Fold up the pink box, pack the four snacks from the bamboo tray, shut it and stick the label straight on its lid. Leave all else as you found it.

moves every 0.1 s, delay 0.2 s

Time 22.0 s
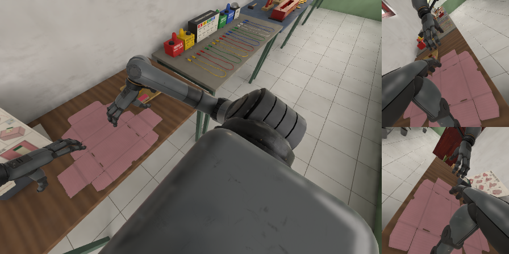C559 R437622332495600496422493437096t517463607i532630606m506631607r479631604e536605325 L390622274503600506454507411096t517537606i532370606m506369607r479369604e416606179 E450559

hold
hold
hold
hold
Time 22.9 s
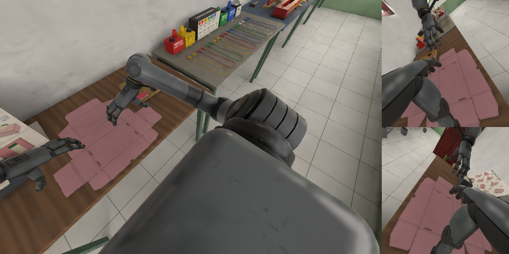C559 R440620334495600496420493440096t517463607i532630606m506631607r479631604e538604324 L391620278503600506452507413096t517537606i532370606m506369607r479369604e414604182 E451559

E626481
E631480
E619482
E593486
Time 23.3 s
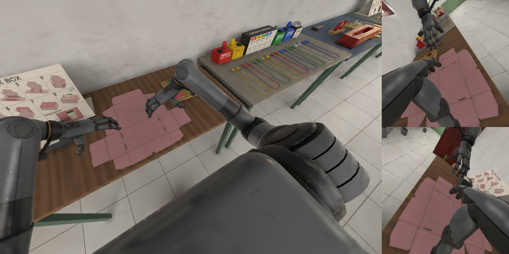C555 R492622350493600499402493480096t517463607i532630606m506631607r479631604e576606299 L423622321506600504419507442096t517537606i532370606m506369607r479369604e403606224 E477555

E557491
hold
hold
hold
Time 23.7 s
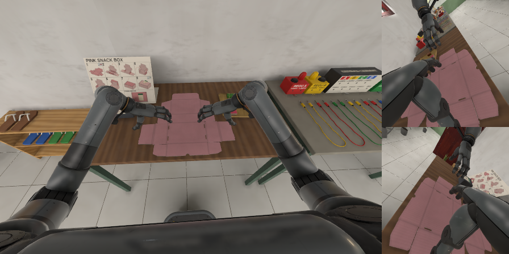C552 R539623345493600501402493518096t517463607i532630606m506631607r479631604e598607266 L464623343507600502403507476096t517537606i532370606m506369607r479369604e409607262 E499552

hold
hold
hold
R497512506 L503509505
R493524514 L508518511500501500500
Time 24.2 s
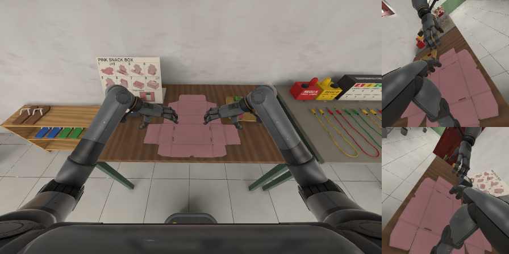C552 R541623344493600501402493520096t517463607i532630606m506631607r479631604e598607264 L466623344507600501403507478096t517537606i532370606m506369607r479369604e410607264 E500552

R490536521500499500500 L512528516500502500500
R488542526 L515534521500502500500
R487546526 L516537522500502500500
R487545524 L516536522501502500500
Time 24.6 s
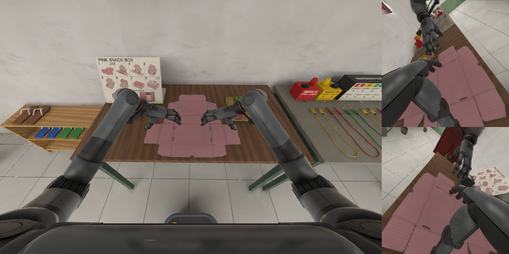C552 R538635351493600501402493519096t517463607i532630606m506631607r479631604e595608267 L470632349507600501402507480096t517537606i532370606m506369607r479369604e413608266 E500552

R490541519 L515536520501502500500
R493535512501499500500 L514535518
R497528506 L510531512501501500500
R499522502 L505525507
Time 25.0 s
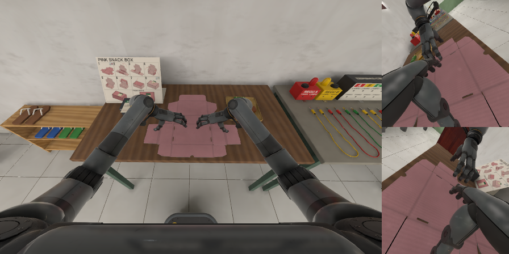C552 R533655360493600501402493518096t517463607i532630606m506631607r479631604e586608274 L477650359507600500402507483096t517537606i532370606m506369607r479369604e422608274 E500552

R500512500 L502521502
L500518500
R500500499 L499511500
hold
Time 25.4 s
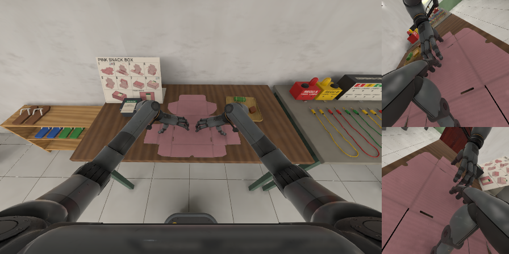C552 R532661361493600501402493518096t517463607i532630606m506631607r479631604e584609274 L479659361507600501402507484096t517537606i532370606m506369607r479369604e426608276 E500552

hold
hold
R500500500 L500501499
R500502500 L500502499
R500504500 L500503500
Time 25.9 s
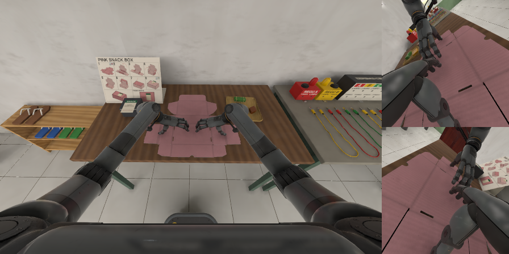C552 R532661361493600501402493518096t517463607i532630606m506631607r479631604e584609274 L478660361507600501402507484096t517537606i532370606m506369607r479369604e426609276 E500552

R500504500 L500504500
R500504500 L501504500
R500504500 L500503500
L500502500
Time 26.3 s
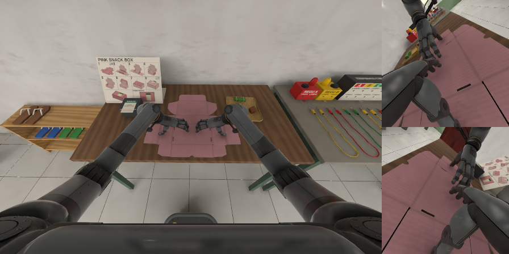C552 R532662361493600501402493518096t517463606i532630606m506631607r479631604e584609274 L479662361507600501402507484096t517537606i532370606m506369607r479369604e426609276 E500552

L500502500
hold
R500502500
hold
R500503494 L500501494
R500503484t501500500 L500502484
